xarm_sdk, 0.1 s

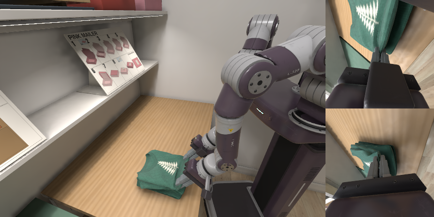R 423 79 838, 63 -8 -77, -72 33 -61, 8. L 469 201 837, 62 -15 -77, -73 26 -63, 7. Base. Camera 521 579 1410, 1 -86 -52, -100 1 -4
right.set_servo_cartesian([422.8, 79.0, 837.9, -141.6, 8.6, -108.0])
right.set_gripper_position(70)
left.set_servo_cartesian([468.8, 201.3, 837.3, -140.7, 3.0, -107.5])
left.set_gripper_position(64)
base.move(0.0, 0.0, 0.0)

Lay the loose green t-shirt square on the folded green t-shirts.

right.set_servo_cartesian([416.4, 80.9, 831.5, -141.3, 7.9, -108.3])
right.set_gripper_position(62)
left.set_servo_cartesian([462.9, 204.1, 831.1, -140.3, 2.4, -107.9])
left.set_gripper_position(20)
base.move(-0.1, 0.0, 0.0)
